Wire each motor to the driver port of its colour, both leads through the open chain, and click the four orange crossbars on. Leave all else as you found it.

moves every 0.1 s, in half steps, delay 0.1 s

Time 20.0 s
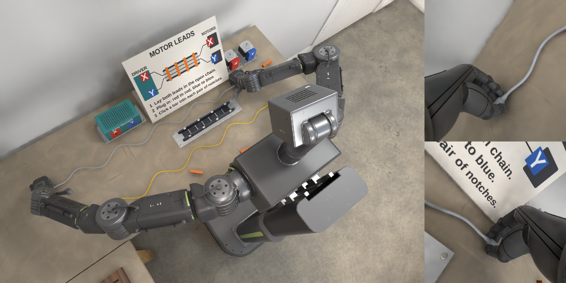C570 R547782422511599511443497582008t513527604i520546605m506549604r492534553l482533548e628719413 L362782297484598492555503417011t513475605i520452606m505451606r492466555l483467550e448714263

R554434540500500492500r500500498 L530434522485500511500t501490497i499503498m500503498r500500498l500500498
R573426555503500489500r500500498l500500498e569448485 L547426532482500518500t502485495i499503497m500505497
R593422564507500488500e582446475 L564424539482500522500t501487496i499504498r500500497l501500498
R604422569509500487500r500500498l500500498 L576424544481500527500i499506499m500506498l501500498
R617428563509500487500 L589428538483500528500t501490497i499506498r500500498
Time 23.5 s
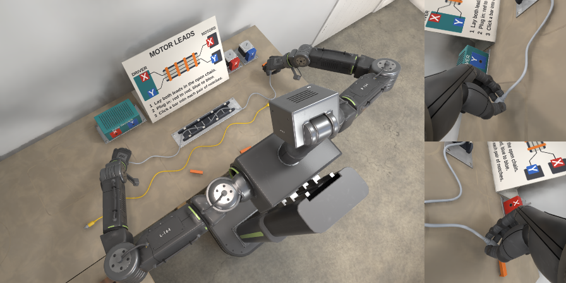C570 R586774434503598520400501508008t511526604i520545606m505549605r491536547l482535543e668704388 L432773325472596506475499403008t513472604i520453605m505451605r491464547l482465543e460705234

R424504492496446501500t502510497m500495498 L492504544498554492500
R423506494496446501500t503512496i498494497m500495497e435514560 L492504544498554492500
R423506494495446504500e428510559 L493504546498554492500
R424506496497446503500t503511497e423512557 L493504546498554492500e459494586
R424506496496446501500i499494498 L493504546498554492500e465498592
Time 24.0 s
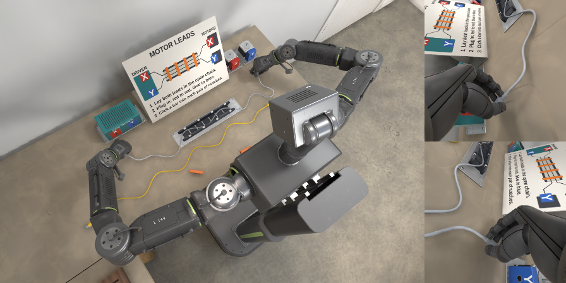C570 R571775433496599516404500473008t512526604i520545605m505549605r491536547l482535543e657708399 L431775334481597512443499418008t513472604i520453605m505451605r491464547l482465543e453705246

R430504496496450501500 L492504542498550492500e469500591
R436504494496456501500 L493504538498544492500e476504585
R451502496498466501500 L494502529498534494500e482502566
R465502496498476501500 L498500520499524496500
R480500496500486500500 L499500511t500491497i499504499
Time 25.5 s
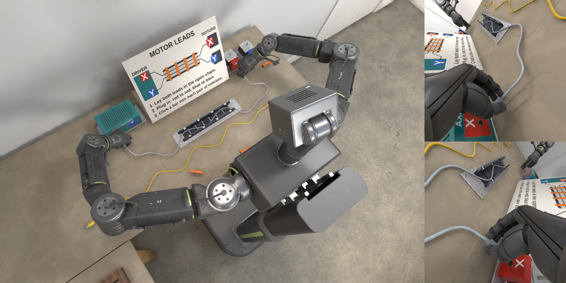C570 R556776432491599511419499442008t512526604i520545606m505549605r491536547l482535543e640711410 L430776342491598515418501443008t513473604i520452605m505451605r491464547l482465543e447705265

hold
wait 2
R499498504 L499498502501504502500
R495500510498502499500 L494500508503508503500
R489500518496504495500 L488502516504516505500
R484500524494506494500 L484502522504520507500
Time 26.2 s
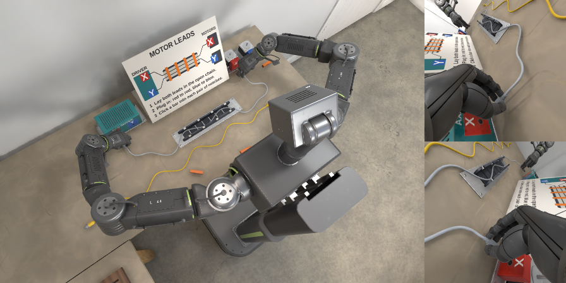C570 R556776433491599511418499442008t512526604i520545606m505549605r491536547l482535543e640712410 L429776342491598516417501444008t513473604i520452605m505451605r491464547l482465543e447705266

R482498524 L484502524504520507500
R486498521497504497500 L485502519504516507500
R488498516 L488500516
R491498513 L490498514
R493498511500502500500 L493498511
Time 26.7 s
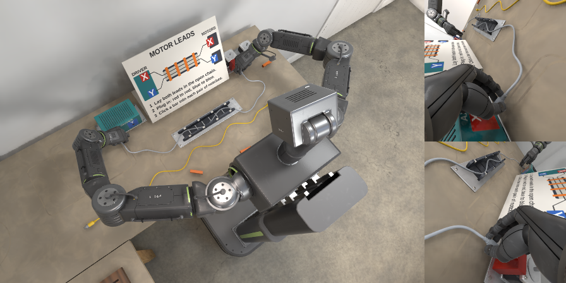C570 R553777437494599508417500444008t512526604i520545606m505549605r491536547l482535543e635712412 L426777347489597519412499453008t513473604i520452605m505451605r491464547l482465543e446706272

R494500508 L494500508
hold
Lt499492497m500505498
Rt502509498i498494498m499495498 Lt499490497i499504499m499506498
Rt502510497 Li499505498m499507497
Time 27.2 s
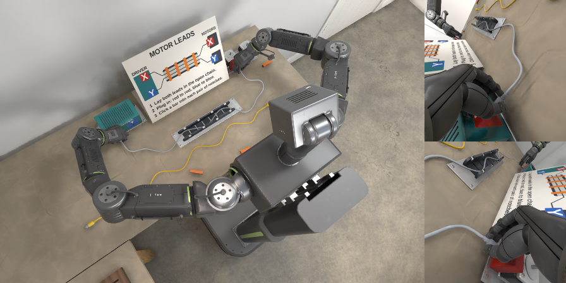C570 R552777438494600508416500445008t513526604i521545606m506549605r491536547l482535543e633713412 L425777348489597520411499454008t513472604i520452605m506451605r491464547l482465543e446707274

R501498502t502511496i498493497m499494497 Lt499490496
Rt502511497 Lt499490497i499506498
Rt502513496i498492497m500493497 Lt499488496i499507498m500508496
R499498504502500501500t502517494i497490496m500491496 L499498502504500505500t500484494i498509497m500510495
R498500507505500503500 L497496503509500508500t500483494
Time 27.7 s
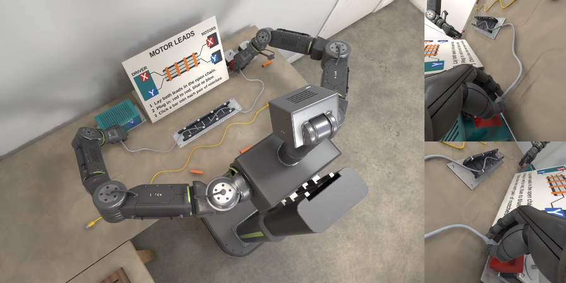C570 R552777438494600508416500445008t513527604i520545606m505549605r491536547l482535543e633713412 L425777348489597520411499454008t513472604i520452605m505451605r491464547l482465543e446707275

R495500512507500504500t502518494i497489496m499490496 L494494506516500512500t500482493i498509497m499511495
R494500514508500506500 L490494507522500516500
R493498517508500506500i497488495 L488494510524500516500
R493500517508502506500m500489495 L488496510521498514500t499484494i498511496
L490496509514498510500
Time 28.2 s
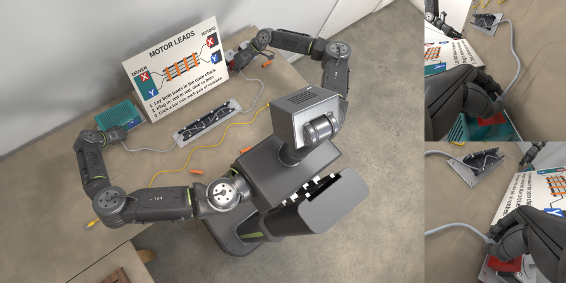C570 R552776439492599511417500445007t513528604i520546606m505549606r491536547l482535543e633713412 L424776349482594528411497454006t514470603i521451606m505451605r491464547l482465543e446707271

hold
hold
hold
Lt499486494i496512495
hold
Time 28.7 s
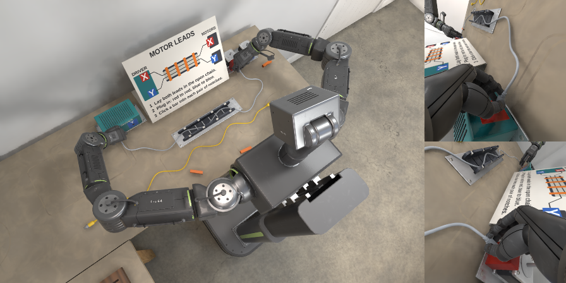C570 R551777440491599513417500445007t513528604i520546606m506549605r491536547l482535543e633713412 L423776349478592533411496454006t514469604i522451606m505451605r491464547l482465543e446707269

Rt501513496i498491497m499492496 Lt499489496i497509497m500508496
R498500509t500504499i499497499m500497499 L495500504t500496499i499503499m500503499
R500500506500500500500t500499500i500501500m500501500 L497500503t500501500i501499500m500499500
R501500502t500499500i499501500m500501500 L500500500500500500500t500501500i500499500m500498500
R503500497t500498500i499501500m500501500 L503500497t500502500i500498500m500498500
R505500494t500497500i499501500m500502500 L505500494t500502500i499498500m500498500
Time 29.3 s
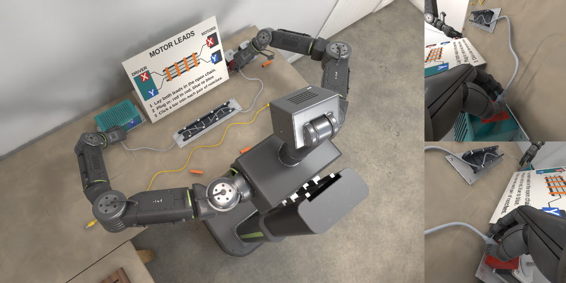C570 R551776440491599513417500445011t514526604i521548607m506551606r491536547l482535543e633713412 L423776350478592534411496454009t514471604i523449606m505449606r491464547l482465543e446707268

R506500492t499494500i499507500m500505500r500499501l500500501 L506498492t500506500i499493499m500494499r500501501l500500501
Rt499489500i499514499m500510499l500499503 Lt499512501i500487499m500488500r500501504l500501503
Rt499487500i499516498m499512499r500498505 Lt499514501i498486499m500487500r500501503
Rt500492500r500499504l501498504 Li498491500m500491500r500501506l500501504
Rt500497500i500505499l500500503 Li498497500l500501503
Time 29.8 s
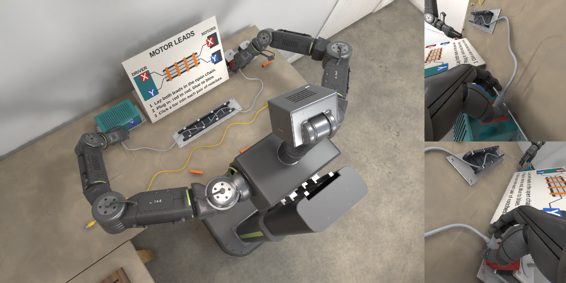C570 R552777440491599513417500445032t513516604i520561606m506561605r491535549l481534545e634713412 L424776349478592533411496454031t513481604i522437605m505438605r492465550l482466545e447707267

Rr500500502 Lm500499500l501501503
Rl500500501 Li500501500r500500502
Rr500500502l500500501
Ll500500501
R501498498r500500502l501500501
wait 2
R501498498r500500501e494492502 Le498494507
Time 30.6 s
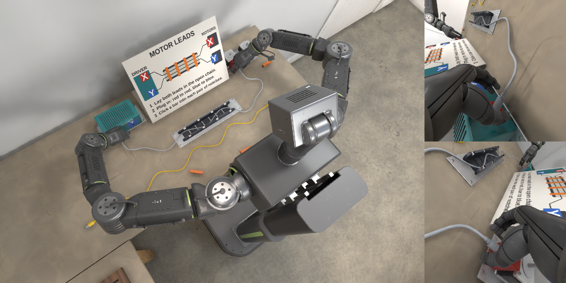C570 R552777439491599513417500445040t513513604i520566605m505565605r491534555l482533549e635713412 L424776349478592533411496454040t513487605i520434605m505434605r492466555l482467550e447707266

R501492498l500499501e496488501 L502492499
R501480498e494476502 L502480499e500476506
R501464498e494464502 L502464499e499464504
R501446498e496448501 L501446498e499448504
R501432498e496438501 L501432498e499438502
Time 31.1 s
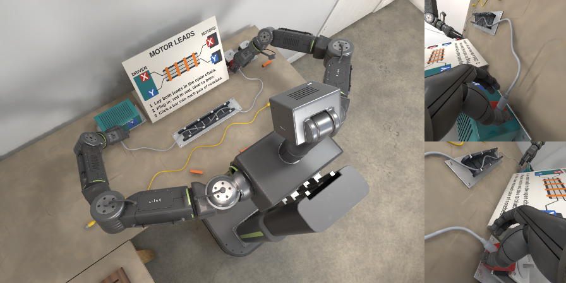C570 R552773439491599513417500445040t513513604i520566605m505565605r491534555l482532550e634710412 L424773349478592533411496454040t513487605i520434605m505434605r492466555l482467550e447704267

R502420499e498432501 L501418498e500430500
R502422499e498432501 L502422499e501432502
R502426499e496432501 L502426499e499432502
R501432498e496434501 L502432499e499436504
R499434498e496436501 L502432499e499436504
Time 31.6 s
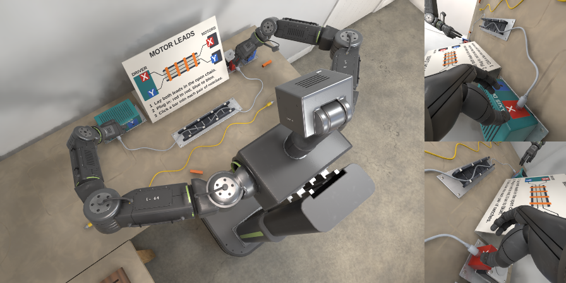C570 R552760439491599513417500445040t513513604i520566605m505565605r491534555l482532550e635697412 L424759349478592533411496454040t513487605i520434605m505434605r492466555l482467550e447692266

R499434498e496436501 L502434499e499436504
R502434499e496438501 L502434499e499436504
R502434499e496436501 L501434498e499436504
R502434499e496436501 L502434499e499436504
R501440498e494438502 L501438498e499438504
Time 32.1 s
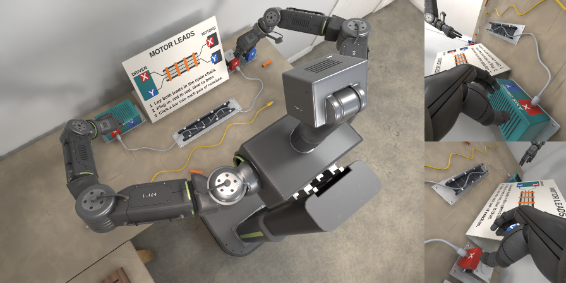C570 R552747439491599513417500445040t513513604i520566605m505565605r491534555l482532550e635685412 L424747349478592533411496454040t513487605i520434605m505434605r492466555l482467550e447679266

R501450498e492444502 L502450499e498444509
R501466498e494462502 L502466499e498460509
R502482499e494480502
hold
L501496498
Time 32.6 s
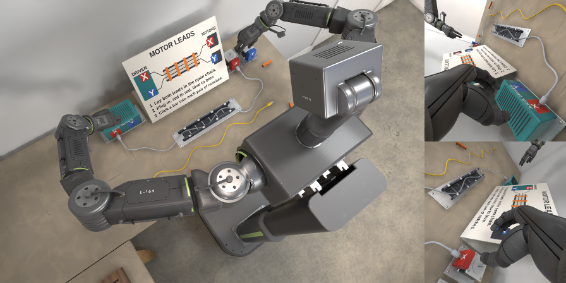C570 R552740439491599513417500445040t513513604i520566605m505565605r491534555l482532550e634675412 L424739349478592534411496454040t513487605i520434605m505434605r492466555l482467550e447670267

hold
hold
R505498494500504500500 L500502492501496498500
R507500489500512500500 L495510485504488493500
R514502483501526502500 L489524472510476484500
R518502476501538502500 L483536459514464477500
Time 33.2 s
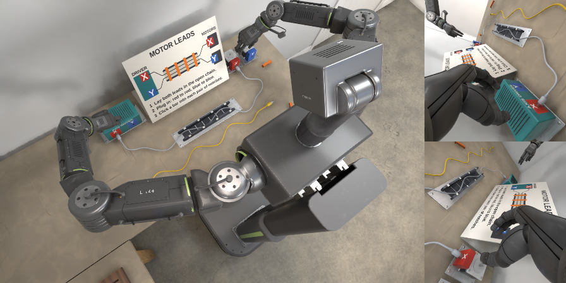C570 R552740439492599514415500448040t513513604i520566605m505565605r491534555l482532550e635675412 L423740348479592534413498451040t513487605i520434605m505434605r492466555l482467550e447670266

R526504469501552502500 L477550444520452471500
R529506464499562502500 L473556433521442466500e518544449
R529506464499562502500 L473558425520440469500e524542441
R527504465499560502500 L476552422515442473500e527538437
R525504465499554504500 L479544418510444478500e528532435
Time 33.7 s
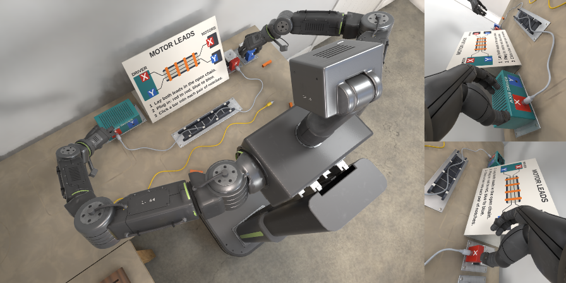C570 R557741434496599516402500480040t513513604i520566605m505565605r491534555l482532550e645673408 L419750337486591539435521427040t513487605i520434605m505434605r492466555l482467550e449676258

R522504468499550504500 L481536418504448484500e530520434
R520506471499546504500 L485530415498452488500e532512434
R521506473499544502500 L487524416495454491500e533506436
R521510473499540502500 L489522416493456492500e532500440
R525514472501538502500 L489520416492458494500e529496445
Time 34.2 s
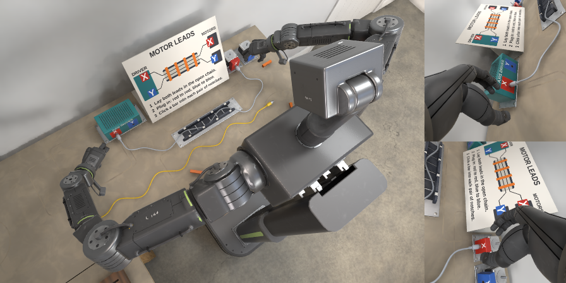C570 R561743428500599517401498512040t513513604i520566605m505565605r491534555l482532550e651672404 L415757322483592535465527410040t513487605i520434605m505434605r492466555l482467550e455680245

R526518469501538502500 L490518417490458495500e529492450
R527522467501538502500 L489518416490458495500e531490451
R537534457500540500500 L489518409488454493500e533492450
R545546449500542500500 L488522397488450493500e540498446
R554560436501548502500 L485524383485442492500e547500442
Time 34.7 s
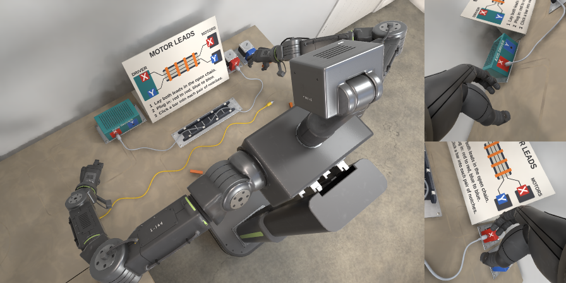C570 R566747422504599516407498537040t513513604i520566605m505565605r491534555l482532550e655674401 L413761306479595523493522403040t513487605i520434605m505434605r492466555l482467550e461679235

R565574424501554502500 L483526367483434493500e553500440
R572586413501558504500 L479530356483428491500e552498444
R575592410499558504500 L478534352483426491500e550502451
R570592414499554504500 L478538360483430491500e540508465
R558584430501544502500 L483542384485440492500e523506480
